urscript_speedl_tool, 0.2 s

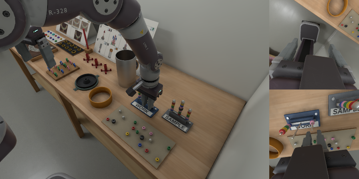R 50 516 438, 0 100 0, 78 0 -63, 19. L -321 299 448, 0 100 0, 93 0 -37, 94. Base. Camera 592, -1 70 71, 100 1 0

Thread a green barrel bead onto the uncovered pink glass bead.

speedl(in_tool([-0.075, 0.009, -0.005, 0.00, 0.04, -0.61]), a=5) # right
rq_move(203) # right
speedl(in_tool([0.000, 0.000, 0.000, 0.00, 0.00, 0.00]), a=5) # left
rq_move(0) # left
set_base([0.000, 0.000, 0.00])
